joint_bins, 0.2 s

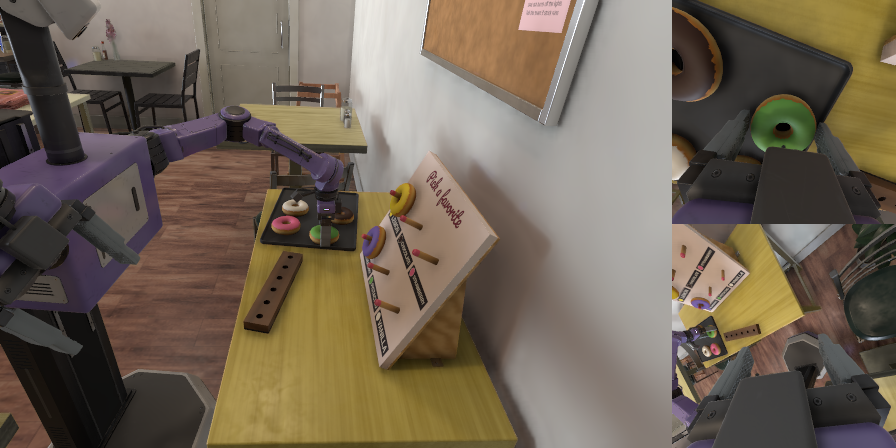R joints 152 94 83 112 0 -149 111, 340 -394 372, 36 32 -88, -20 -89 -40, 94. L joints 102 58 68 92 -57 -93 67, 540 329 26, 0 0 -100, 12 -99 0, 94. Torso joints 622. Camera 594 -702 658, -2 87 -50, 100 5 5

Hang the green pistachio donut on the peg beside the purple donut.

128 128 128 128 128 128 128 255 126 128 131 128 128 127 129 247 128
